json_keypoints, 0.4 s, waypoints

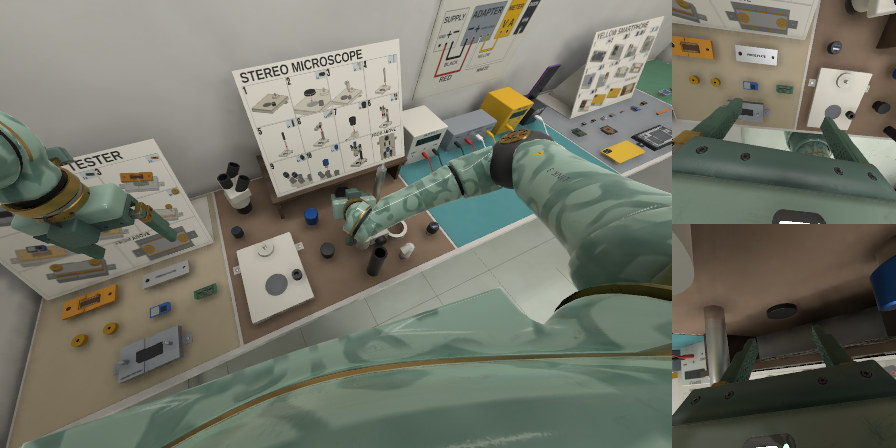R 534 -172 66, 81 -11 -58, 13 99 -1, 76. L 407 276 247, 2 0 -100, 1 -100 0, 110. Base. Camera 133 -19 604, 50 -15 -85, -28 -96 0
{"right": {"points": [437.0, -158.9, 135.4, 527.9, -219.8, 66.6, 540.5, -124.6, 65.8]}, "left": {"points": [404.7, 276.1, 366.7, 407.3, 211.2, 246.6, 406.3, 341.2, 246.7]}, "base": [0.0, 0.0, 0.000]}

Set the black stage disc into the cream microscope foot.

{"right": {"points": [494.4, -167.5, 86.8, 585.6, -227.6, 17.7, 597.4, -132.4, 17.2]}, "left": {"points": [404.6, 275.8, 366.9, 407.1, 210.9, 246.8, 406.1, 340.9, 247.0]}}
